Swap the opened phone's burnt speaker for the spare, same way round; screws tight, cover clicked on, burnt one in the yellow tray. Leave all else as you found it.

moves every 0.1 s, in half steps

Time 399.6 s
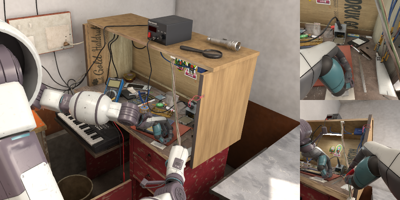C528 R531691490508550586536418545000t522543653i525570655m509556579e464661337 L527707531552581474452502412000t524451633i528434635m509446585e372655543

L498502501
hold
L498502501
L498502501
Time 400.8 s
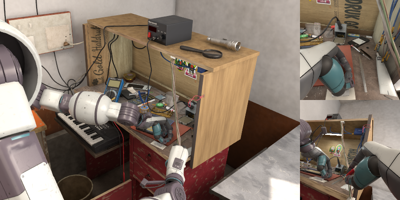C528 R531691490508550586536418545000t521543653i525570655m509556579e464661337 L526707532552581474452503412000t524451633i528434635m509446585e372655543

hold
hold
Li500501500m500500501
Lt501501500i500498500m500500503
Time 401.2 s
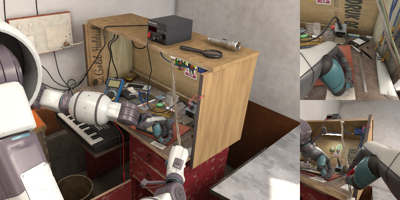C528 R531691490508550586536418545000t521543653i525570655m509556579e464661337 L526707532552581474452503412000t524451633i528434635m509446585e372655543

Lt500504500i499495500m500498505
Lt500505500i499494500
Lm499500503
Lm499500503
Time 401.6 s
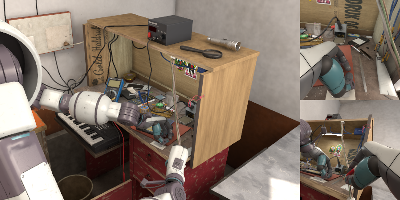C528 R531691490508550586536418545000t521543653i525570655m509556579e464661337 L526707532553581474452503412000t524456633i527428635m508445591e372655543

Lm499501503
Lt500501501m500501502
hold
hold
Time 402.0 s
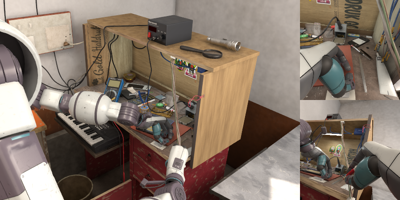C528 R531691490508550586536418545000t521543653i525570655m509556579e464661337 L526707532552581474452502412000t524456633i527427635m508446593e372655543

hold
Rt502509498
hold
hold
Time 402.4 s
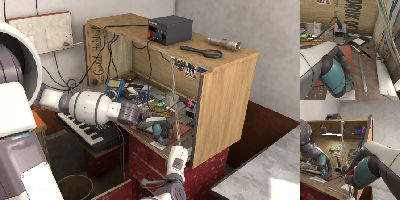C528 R531691490508550586536418545000t522543653i525570655m509556579e464661337 L526707532552581474452502412000t524456633i527427635m508446593e372655543

L500500500
L500498500
L500496500
L500494500
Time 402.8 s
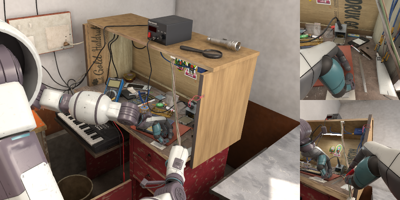C528 R531691490508550586536418545000t522543653i525570655m509556579e464661337 L526707532552581474452502412000t524456634i527427635m508446593e372655543

L500492500
L500490500
L500490500
L498490501501504502500
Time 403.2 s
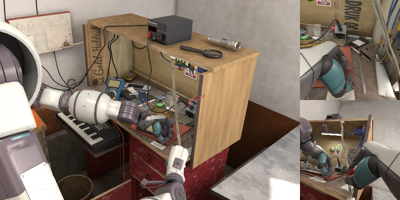C528 R531691490508550586536418545000t522543653i525570655m509556579e464661337 L526705531552581474452502412000t524456634i527427635m508446593e372655544

L498494504509514511500
L497496507519528521500
L498496508523536528500
L499496506523538528500t500499500e538434552
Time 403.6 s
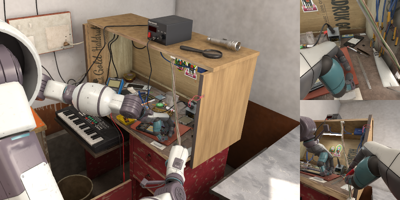C528 R531691490508550586536418545000t522543653i525570655m509556579e464661338 L525704533535590476436505424000t524456634i527427635m508446593e375647551

L498498504523536528500
L498498504523536528500
L496498505523536528500
L499496506522536526500e543444529
